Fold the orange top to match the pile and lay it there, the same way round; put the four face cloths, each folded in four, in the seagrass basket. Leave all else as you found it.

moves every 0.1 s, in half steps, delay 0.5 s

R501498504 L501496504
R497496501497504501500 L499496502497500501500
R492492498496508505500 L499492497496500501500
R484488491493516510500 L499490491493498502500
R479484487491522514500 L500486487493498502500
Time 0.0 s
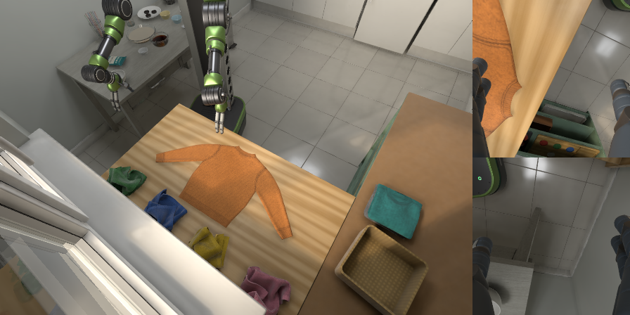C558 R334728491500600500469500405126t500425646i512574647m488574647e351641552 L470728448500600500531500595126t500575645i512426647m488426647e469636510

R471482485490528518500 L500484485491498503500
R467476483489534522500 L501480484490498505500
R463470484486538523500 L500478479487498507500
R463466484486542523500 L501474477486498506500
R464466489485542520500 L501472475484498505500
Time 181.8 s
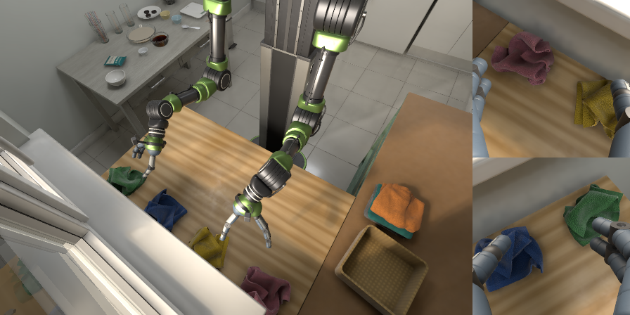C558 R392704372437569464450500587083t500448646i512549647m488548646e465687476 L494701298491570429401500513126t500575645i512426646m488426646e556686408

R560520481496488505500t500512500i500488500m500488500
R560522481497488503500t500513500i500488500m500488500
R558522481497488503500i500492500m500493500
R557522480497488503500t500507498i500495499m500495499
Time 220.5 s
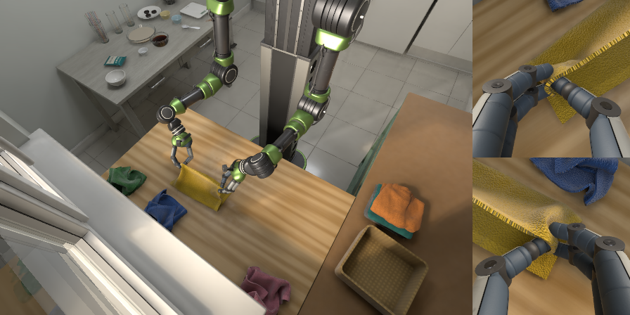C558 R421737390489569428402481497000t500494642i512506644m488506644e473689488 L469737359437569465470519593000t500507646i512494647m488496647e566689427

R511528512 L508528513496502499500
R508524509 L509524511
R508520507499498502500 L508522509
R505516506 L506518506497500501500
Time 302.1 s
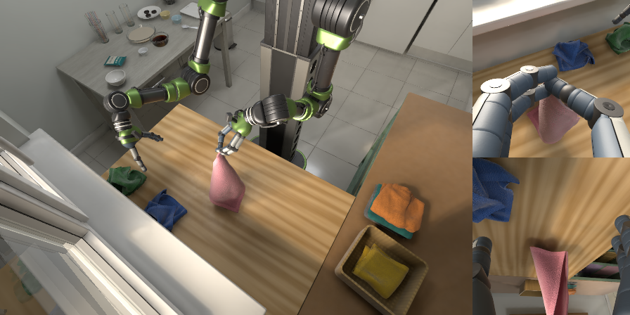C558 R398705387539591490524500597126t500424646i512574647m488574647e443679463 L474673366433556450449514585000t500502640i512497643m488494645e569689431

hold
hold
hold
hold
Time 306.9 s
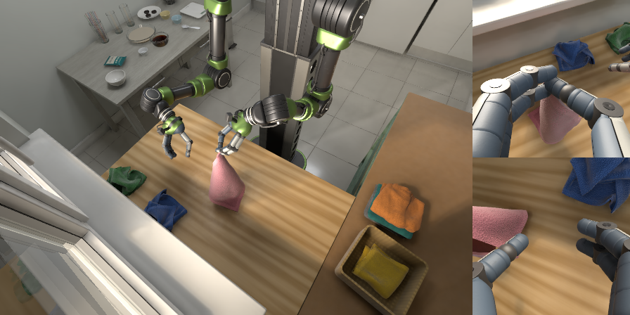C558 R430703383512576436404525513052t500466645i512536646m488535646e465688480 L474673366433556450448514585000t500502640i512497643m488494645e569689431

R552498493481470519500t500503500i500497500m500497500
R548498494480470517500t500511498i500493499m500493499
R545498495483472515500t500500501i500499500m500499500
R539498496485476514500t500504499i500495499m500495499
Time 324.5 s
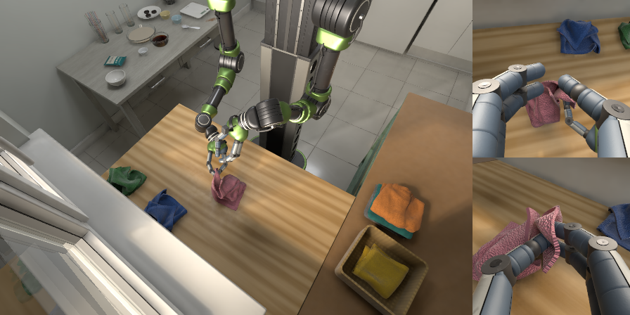C558 R462731376494530405403478499000t500493646i512504647m488505647e482688505 L474682365447572454433498574015t500517646i512484646m488485647e567689429

L500546500523482495500t500503500i500497500m500497500
L501546498523482495500t500502500
L501548498521482494500
L500550500521482494500
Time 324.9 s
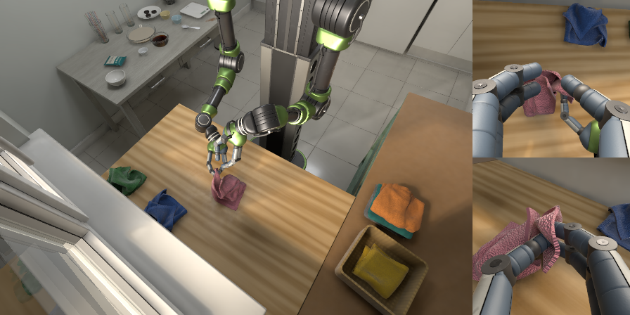C558 R462731376494530405403478499000t500493646i512504647m488505647e482688505 L474689365454579459426492567021t500520646i512481647m488481647e567689428

L499552502521484494500
L497556501523484495500
L496560501522484496500
L496564501520482496500
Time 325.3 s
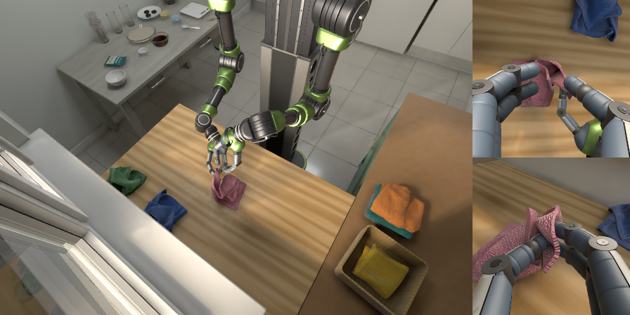C558 R462731376494530405403478499000t500493646i512504647m488505647e482688505 L474697364461585465419486557027t500523646i512479647m488479647e567689428

L496564501520482496500
L497560503518484495500
L497554503516488497500
L497544501511490497500
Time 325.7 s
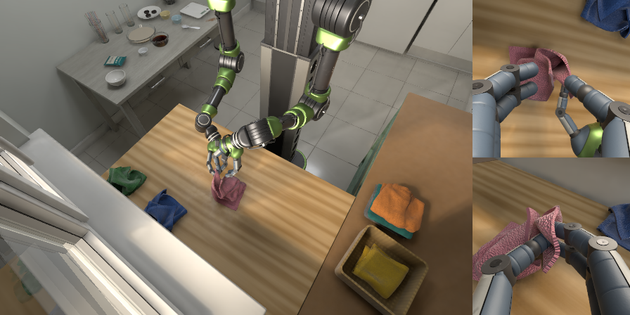C558 R462731376494530405403478499000t500493646i512504647m488505647e482688505 L474706364467590473413483547028t500523646i512478647m488478647e566689428

L497534501509492497500
L497520501
hold
hold
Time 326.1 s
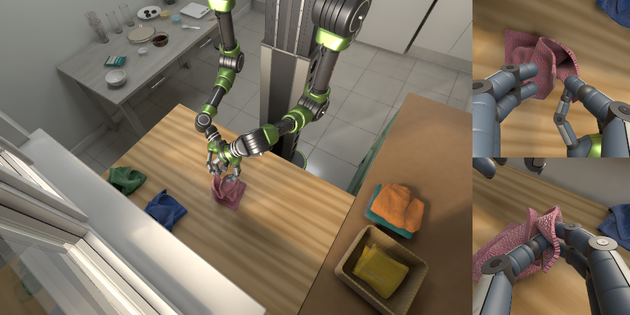C558 R462731376494530405403478499000t500493646i512504647m488505647e482688505 L473717364472594481409480536028t500523646i512478647m488478647e565689427

hold
L502502501
L502508501
L501514503
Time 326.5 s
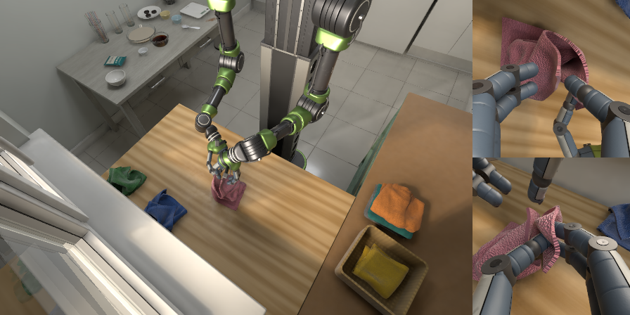C558 R462731376494530405403478499000t500493646i512504647m488505647e482688505 L473724365475596485407480529028t500523646i512478647m488478647e565689426

L501520503501500503500
L501522503
L503524503
L504522501
L504522501
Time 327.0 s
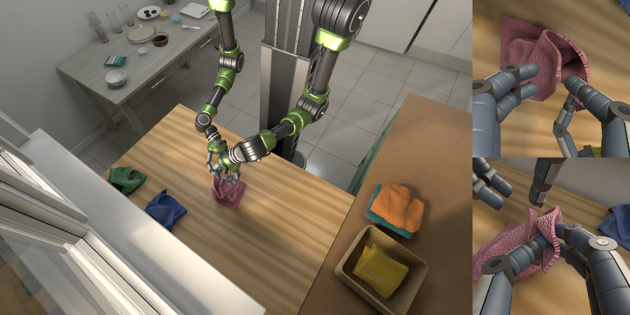C558 R462731376494530405403478499000t500493646i512504647m488505647e482688505 L472725365475596486407480529028t500523646i512478647m488478647e565689426

L504522499
L504522499
L504518499
L504514499
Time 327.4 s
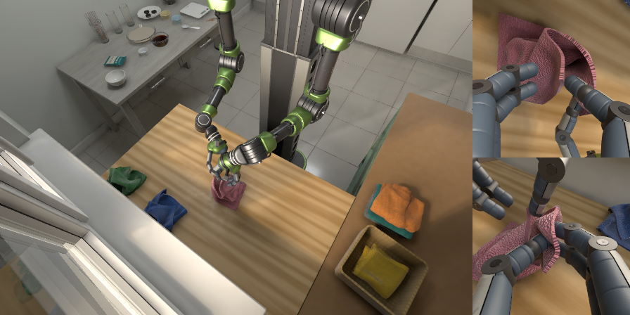C558 R462731376494530405403478499000t500493646i512504647m488505647e482688505 L472728365474596486407479529028t500523646i512478647m488478647e565689427

L504508501
hold
hold
hold
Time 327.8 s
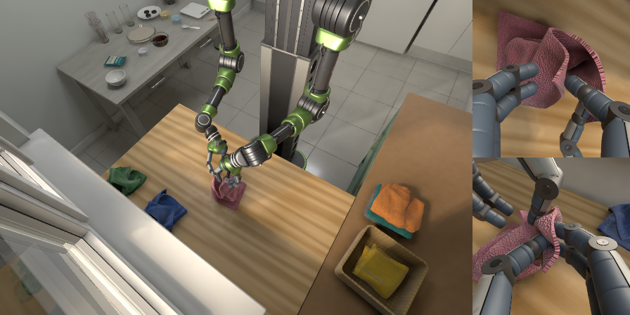C558 R462731376494530405403478499000t500493646i512504647m488505647e482688505 L473732365474596486407479529028t500523646i512478647m488478647e566689427

L499500502t500499500
Lt500495498i500503499m500504499
L497500501t500496500i500503500m500504500
L497500503t500496499i500503499m500503499
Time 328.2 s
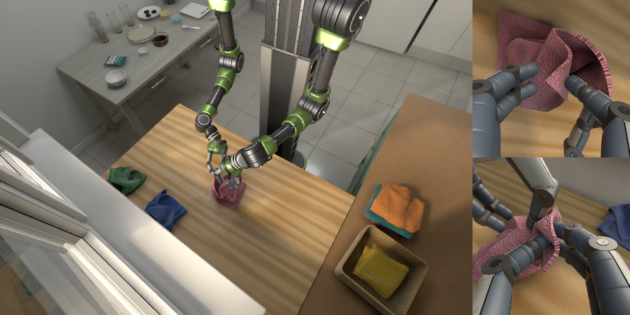C558 R462732376494530405403478499000t500493646i512504647m488505647e482688505 L473734364474596486407479529028t500523646i512478647m488478647e566689428

L497500503t500491497i500508498m500507498
L497500503t500496500i500504500m500504500
L497500503t500498501i500503501
Lt500500502i500502501m500502501
L497498501i500501500m500501500
Lt500491496i500507497m500508497
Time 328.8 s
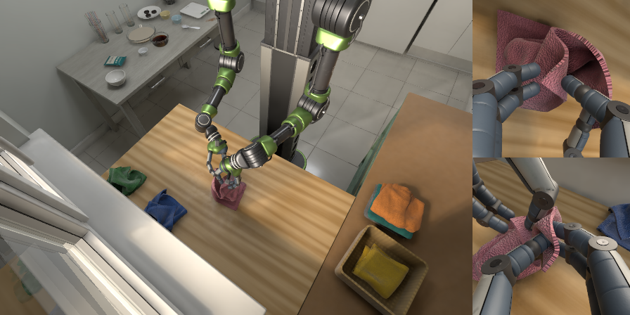C558 R462732376494530405403478499000t500493646i512504647m488505647e482688505 L473734364474596486407479529021t500519645i512480646m488481646e566689427

Lt500483492i500514495m500514495
L499500502t500481490i500516494m500516494
hold
Lt500487494
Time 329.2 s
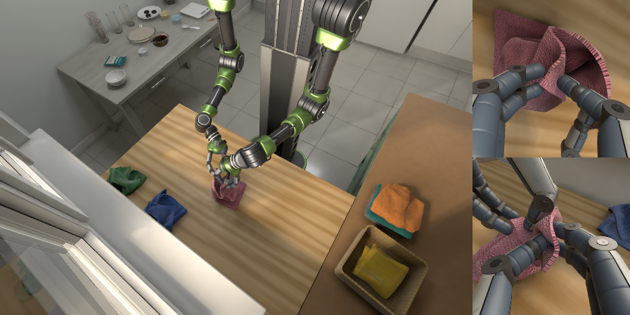C558 R462731376494530405403478499000t500493646i512504647m488505647e482688505 L472734365474596486407479529013t500515645i512485646m488485646e566689427

Li500510496
Lm500511496
hold
Lt500487493i500511495m500512495
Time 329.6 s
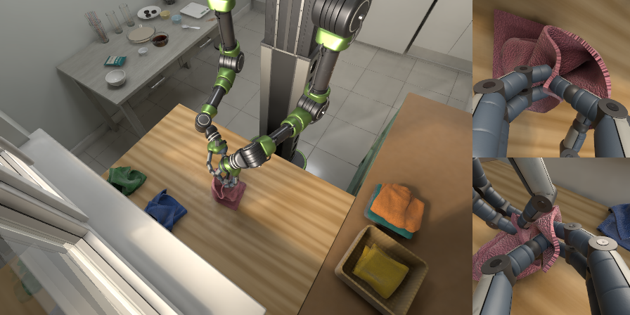C558 R462731376494530405403478499000t500493646i512504647m488505647e482688505 L472734365474596486407479529000t500506641i512493644m488493644e565689427

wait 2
R497496503 L504494501498502499500
R492494506503502499500 L506490502496502501500
R486490510504502499500 L508486500493506502500
R483486514504504499500 L511482499491508503500
R481482515504504499500 L513476498489510503500
R478480516505506497500 L515474498487510502500
R475478519508506496500 L515470498486512504500
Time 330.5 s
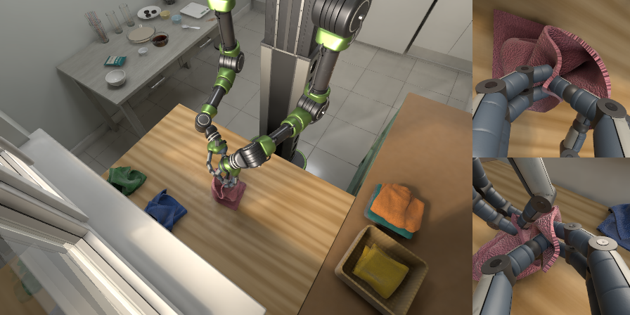C558 R462731376494530405403478499000t500493646i512504647m488505647e482688505 L472734365474596486407479530000t500505642i512493644m488493644e565689427

R473474521509506497500 L517468499484514503500
R472470523509506497500 L517464499484516505500
R472470523509508497500 L515464500482516505500
R474468523 L513464500482516505500
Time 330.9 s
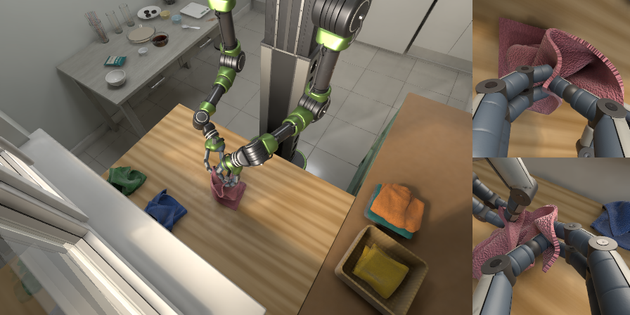C558 R459729378493533406402478500000t500493646i512504647m488505647e483688505 L474731364472594482409479535000t500505642i512493644m488493644e567689428

R474468521507506498500 L511464499482514505500
R476466522505506497500 L510464501482514503500
R477466520507506498500 L510464503484514503500
R477464520505506497500 L509464505482516505500
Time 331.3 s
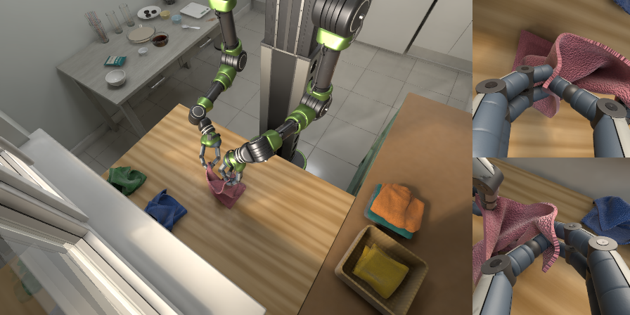C558 R454725381490538408402480502000t500493646i512504647m488505647e485687507 L476726364468592476412481544000t500505642i512493644m488493644e569689431

R479462521507504498500 L509464505482516505500
R478462523505504497500 L509464505482516505500
R480462523505504497500 L508464507484514505500
R481462521505506497500 L508464507484514505500
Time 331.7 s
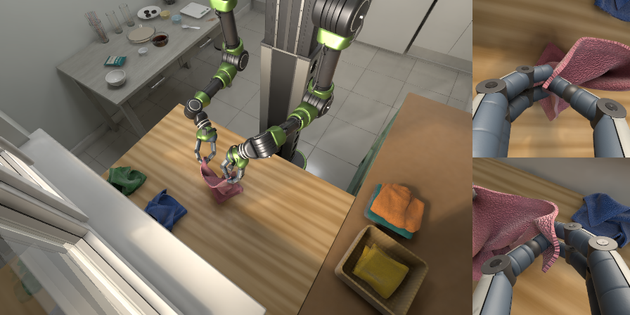C558 R450720384488542410402482505000t500493646i512504647m488505647e486687507 L478720363463588470417484553000t500505642i512493644m488493644e571689433

R481460519507506498500 L508464507482514505500
R481460519 L508462507482516505500
R483458520506504500500 L508462509482516503500
R485458520505504497500 L506462508484516503500
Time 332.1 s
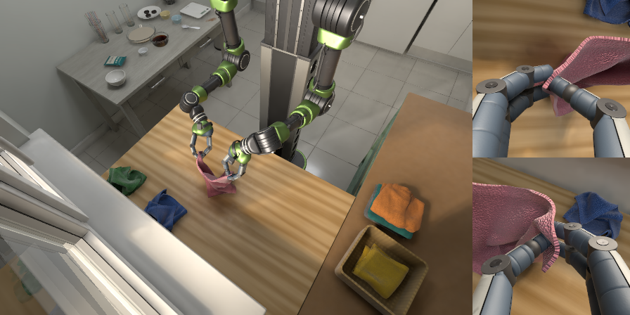C558 R446714388486545412402483507000t500493646i512504647m488505647e488687507 L479714364458584465422487562000t500505642i512494644m488493644e573689435

R488458519507506498500 L506462508482514505500
R488460519507506498500 L506462508482514505500
R490460520507506498500 L505460510482516505500
R490458520505506497500 L507460513484516505500
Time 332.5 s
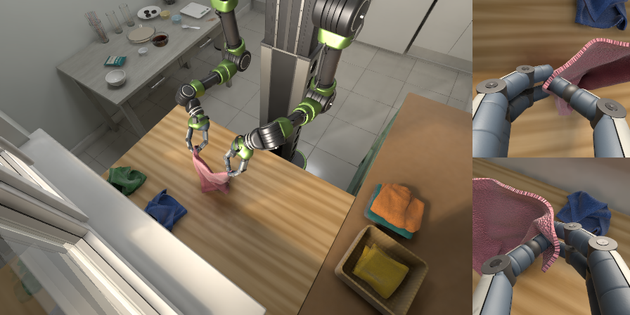C558 R442708391484548414402484509000t500493646i512504647m488505647e489687507 L480708364452578460428492569000t500505642i512494644m488493644e574688437

R491458520505504497500 L507458513484516505500
R491458520507504498500 L507458513482514505500
R493458521507504498500 L507458513482514505500
R494458519507506498500 L507460513484514503500
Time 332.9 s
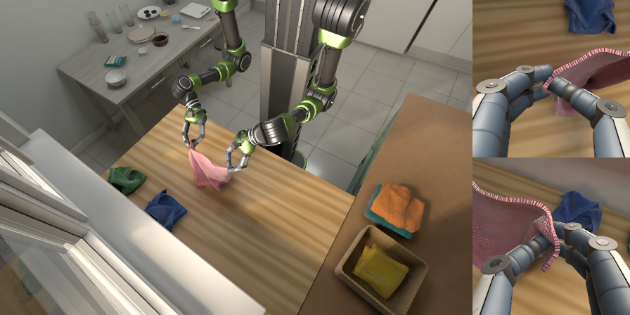C558 R440701394482552416402485512000t500493646i512504647m488505647e489687506 L481702365447573457435498576000t500505642i512494644m488493644e575688438

R497462518505506497500 L505464512486514504500
R497466516505504497500 L505466512486512504500
R498470514 L503470509489510503500
R498474512503502499500 L503476509491508503500
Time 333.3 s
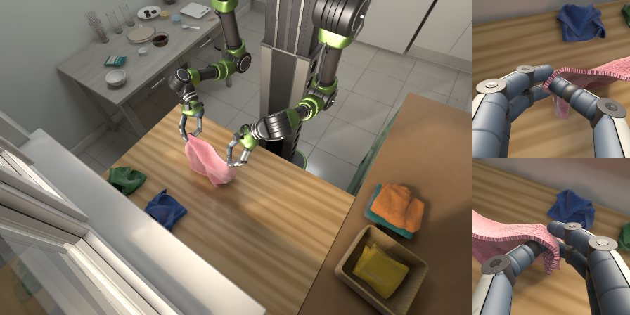C558 R438695397481555419402486514000t500493646i512504647m488505647e489687505 L481695367441567455442504581000t500505642i512494644m488493644e576688439

R500480508503502499500 L504480508493506502500
L503488505496504501500
hold
R501498503
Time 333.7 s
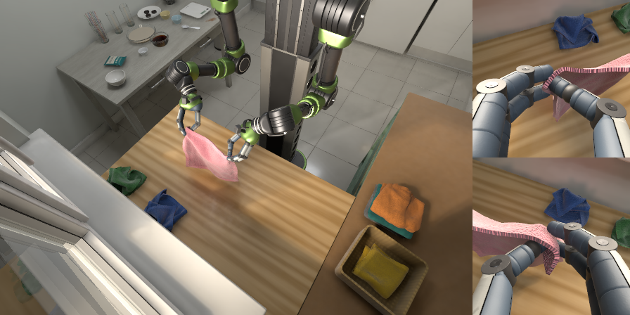C558 R437689400479558421402487516000t500493646i512504647m488505647e488687503 L482689369436562454448509585000t500505642i512494644m488493644e577688440

R501498503
hold
hold
hold
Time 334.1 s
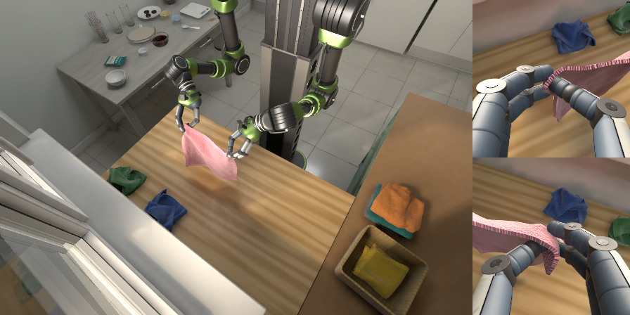C558 R437686401479559422402487517000t500493646i512504647m488505647e487688502 L482686370434560454451512586000t500505642i512494644m488493644e577688441

hold
hold
hold
hold
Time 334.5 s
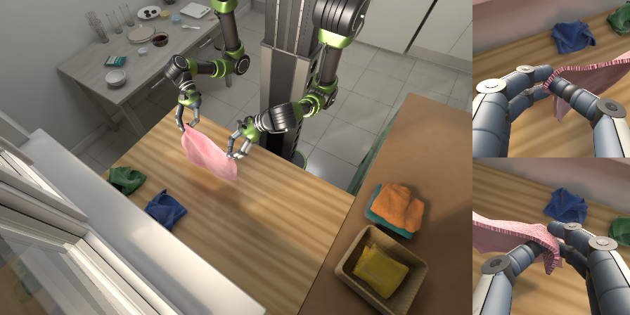C558 R437686401479559422402487517000t500493646i512504647m488505647e487688502 L482686370434560454451512586000t500505642i512494644m488493644e577688441

hold
hold
hold
hold
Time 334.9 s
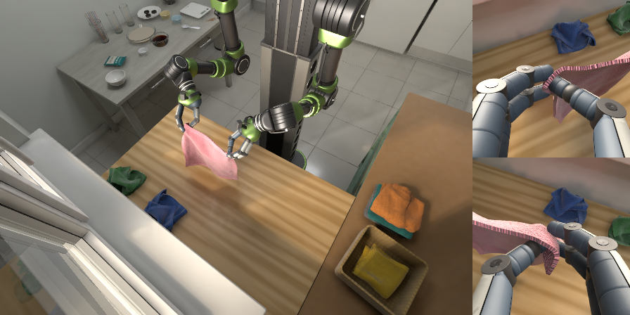C558 R437686401479559422402487517000t500493646i512504647m488505647e487688502 L482686370434560454451512586000t500505642i512494644m488493644e577688441

hold
hold
hold
hold
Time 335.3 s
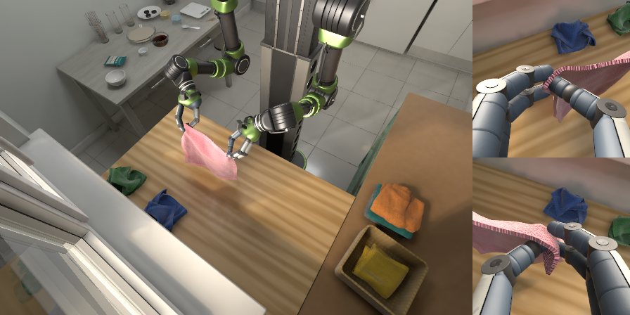C558 R437686401479559422402487517000t500493646i512504647m488505647e487688502 L482686370434560454451512586000t500505642i512494644m488493644e577688441

hold
hold
hold
hold
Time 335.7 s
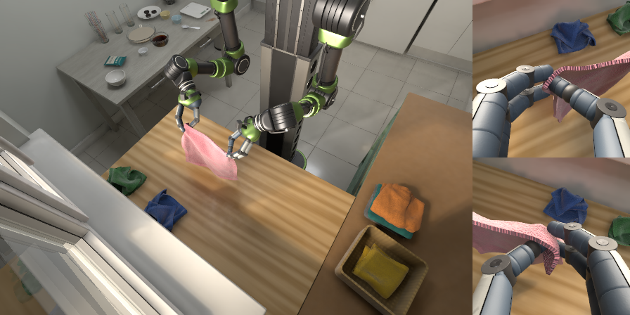C558 R437686401479559422402487517000t500493646i512504647m488505647e487688502 L482686370434560454451512586000t500505642i512494644m488493644e577688441

hold
hold
hold
hold
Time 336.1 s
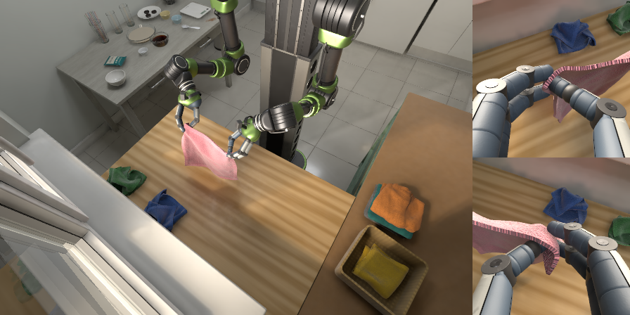C558 R437686401479559422402487517000t500493646i512504647m488505647e487688502 L482686370434560454451512586000t500505642i512494644m488493644e577688441

hold
hold
hold
hold
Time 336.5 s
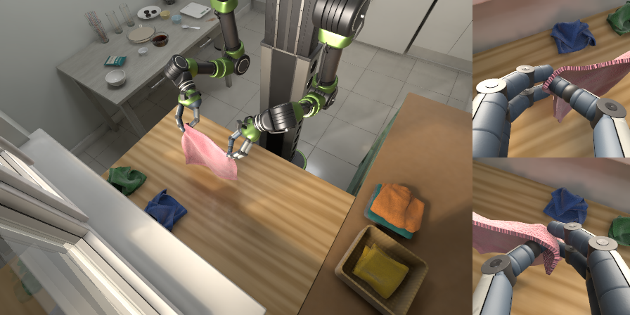C558 R437686401479559422402487517000t500493646i512504647m488505647e487688502 L482686370434560454451512586000t500505642i512494644m488493644e577688441

hold
hold
hold
hold
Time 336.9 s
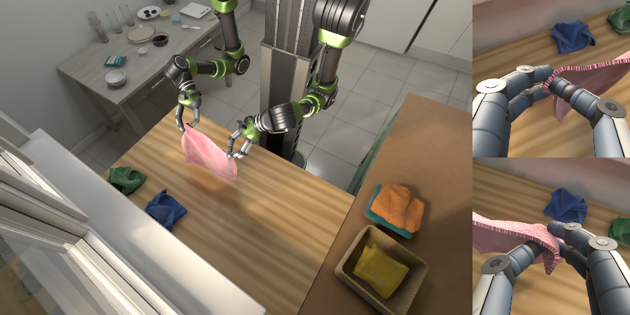C558 R437686401479559422402487517000t500493646i512504647m488505647e487688502 L482686370434560454451512586000t500505642i512494644m488493644e577688441

hold
hold
hold
hold
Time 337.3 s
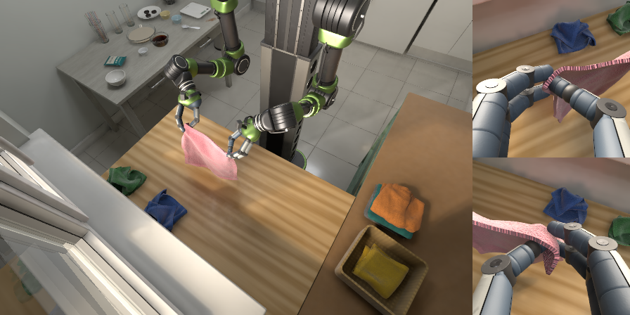C558 R437686401479559422402487517000t500493646i512504647m488505647e487688502 L482686370434560454451512586000t500505642i512494644m488493644e577688441

R503504503 L503502503
R505508506 L505508506
R506516508 L505514506
R507518511 L506518506497500501500
R507522511 L505520506
R505524510 L505522504
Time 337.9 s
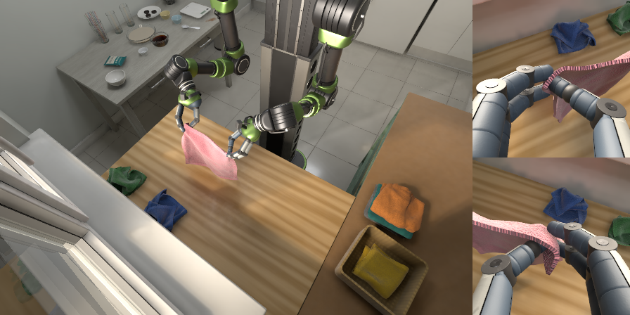C558 R437686401479559422402487517000t500493646i512504647m488505647e487688502 L482686370434560454451512586000t500505642i512494644m488493644e577688441

R504528508 L500520500500502500500
R503528505 L497522495
R499526502 L491518489503502499500
R497522497502500501500 L489518482
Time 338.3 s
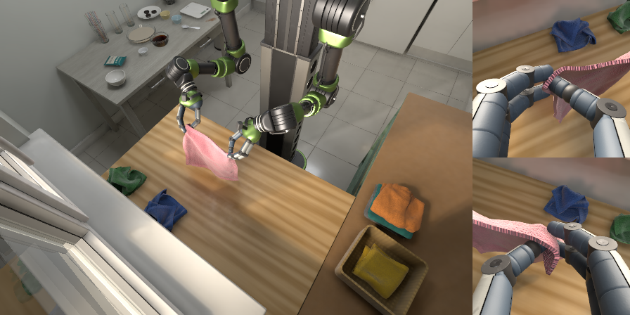C558 R438688402479559422402487517000t500493646i512504647m488505647e489687504 L483688370434559454451513586000t500505642i512494644m488493644e578687442

R491520489503500499500 L484516476503502499500
R487518481 L481514473501502498500
R483516474503498499500 L479514473501502498500
R480516471503498499500 L480514471501502498500
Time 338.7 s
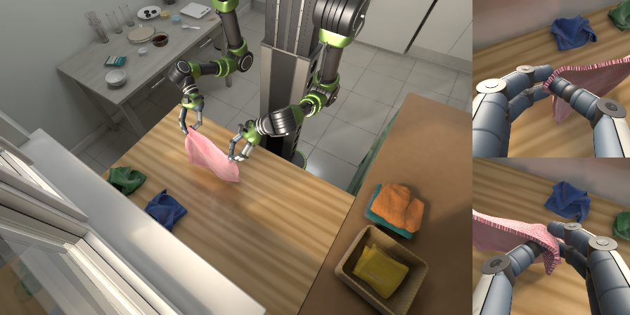C558 R439693403479559422402487517000t500493646i512504647m488505647e491686506 L483692370434559454451513586000t500505642i512494644m488493644e579687443

R480516471503498499500 L483514474503502499500
R480516471503498499500 L484514476503502497500
R481516473503498499500 L486516479
R483516476503498499500 L486516479503502497500
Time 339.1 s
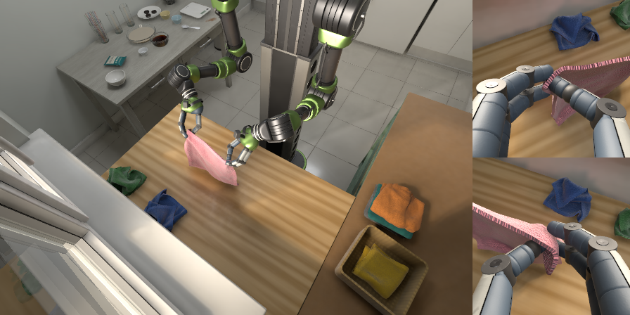C558 R437696401479560423402488516000t500493646i512504647m488505647e490687505 L480695366434560455452512587000t500505642i512494644m488493644e576688440

R484518478503498499500 L486518479
R486518479503498497500 L486516479503502499500
R484518478504498499500 L486518479503502497500
R484518478505498497500 L486518479503502497500
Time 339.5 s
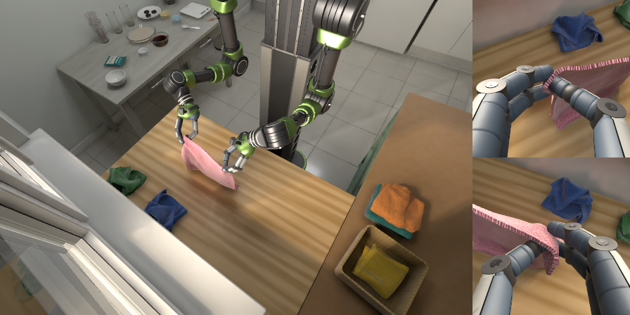C558 R433699396481561423402488515000t500493646i512504647m488505647e485688501 L477697362434562457454512588000t500505642i512494644m488493644e572689435

R484520478 L486518479503502497500
R486520479503498497500 L486518479
R486520479503498499500 L486518479503502499500
R486518479503498499500 L487518481503502499500
